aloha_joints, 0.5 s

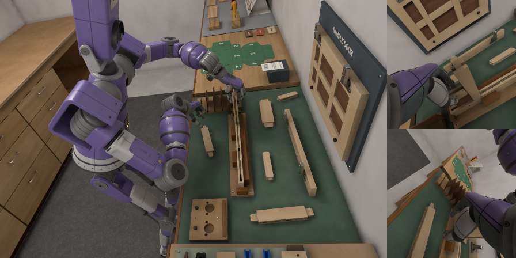R joints 59 11 -79 123 15 -79 2, 320 144 125, 42 -5 -91, 12 99 1, 25, tips 15 19 124, 15 74 125, 6 43 74, -10 40 66. L joints 67 64 -56 119 46 -67 55, 480 228 160, -5 -8 -100, -100 1 5, 14, tips 16 -32 124, 24 -61 125, 6 -61 124, -10 -43 56. Torso joints 469. Base. Camera 502 -754 908, -18 72 -67, 98 8 -19
[1.166, 1.111, -0.984, 2.077, 0.810, -1.169, 0.956, 0.15, 0.016, -0.032, 0.124, 0.024, -0.061, 0.125, 0.006, -0.061, 0.124, -0.010, -0.043, 0.056, 1.038, 0.201, -1.380, 2.142, 0.261, -1.374, 0.033, 0.26, 0.015, 0.019, 0.124, 0.015, 0.074, 0.125, 0.006, 0.043, 0.074, -0.010, 0.040, 0.066, 0.469, 0.000, 0.000, 0.000]

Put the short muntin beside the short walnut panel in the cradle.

[1.166, 1.111, -0.985, 2.077, 0.809, -1.170, 0.956, 0.00, 0.019, -0.056, 0.115, 0.022, -0.047, 0.120, 0.005, -0.051, 0.120, -0.010, -0.044, 0.056, 1.038, 0.200, -1.380, 2.142, 0.262, -1.375, 0.033, 0.95, 0.015, -0.011, 0.123, 0.022, 0.104, 0.125, 0.005, 0.097, 0.125, -0.010, 0.040, 0.066, 0.469, 0.000, 0.000, 0.000]
